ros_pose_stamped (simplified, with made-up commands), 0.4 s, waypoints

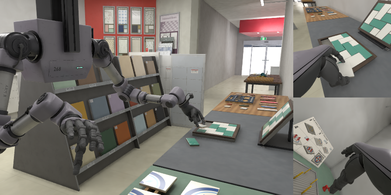R 546 -352 224, 57 -55 -61, 69 -8 72, 96, tips 15 -12 123, 26 105 124, 5 106 125, -16 106 122, -40 102 103. L 498 564 69, 53 -23 -82, -14 -97 19, 28, tips 14 -16 124, 23 -73 125, 5 -45 63, -12 -43 55, -28 -40 51. Base. Camera 946 -717 467, -53 83 -18, 84 54 1
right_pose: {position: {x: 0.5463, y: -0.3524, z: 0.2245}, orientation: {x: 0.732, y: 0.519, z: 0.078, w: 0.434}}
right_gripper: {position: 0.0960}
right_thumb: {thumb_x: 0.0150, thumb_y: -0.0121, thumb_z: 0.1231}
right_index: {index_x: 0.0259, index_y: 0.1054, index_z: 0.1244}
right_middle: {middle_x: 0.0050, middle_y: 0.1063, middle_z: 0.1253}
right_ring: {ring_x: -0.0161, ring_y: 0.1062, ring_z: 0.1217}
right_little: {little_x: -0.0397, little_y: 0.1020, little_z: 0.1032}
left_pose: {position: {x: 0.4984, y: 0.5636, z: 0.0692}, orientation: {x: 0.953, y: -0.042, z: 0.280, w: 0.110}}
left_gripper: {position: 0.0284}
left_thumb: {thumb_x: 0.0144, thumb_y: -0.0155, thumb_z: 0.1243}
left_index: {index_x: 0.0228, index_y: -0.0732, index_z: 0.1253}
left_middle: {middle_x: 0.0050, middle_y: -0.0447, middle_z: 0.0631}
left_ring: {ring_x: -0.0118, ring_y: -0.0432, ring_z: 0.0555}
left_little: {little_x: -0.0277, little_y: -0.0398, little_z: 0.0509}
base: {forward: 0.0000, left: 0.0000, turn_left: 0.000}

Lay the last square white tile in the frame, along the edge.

right_pose: {position: {x: 0.5463, y: -0.3523, z: 0.2245}, orientation: {x: 0.732, y: 0.518, z: 0.078, w: 0.435}}
left_pose: {position: {x: 0.4868, y: 0.6609, z: 0.0686}, orientation: {x: 0.948, y: 0.099, z: 0.291, w: 0.084}}
left_gripper: {position: 0.0132}
left_thumb: {thumb_x: 0.0163, thumb_y: -0.0294, thumb_z: 0.1222}
left_index: {index_x: 0.0218, index_y: -0.0603, index_z: 0.1225}
left_ring: {ring_x: -0.0116, ring_y: -0.0432, ring_z: 0.0555}
left_little: {little_x: -0.0275, little_y: -0.0399, little_z: 0.0508}
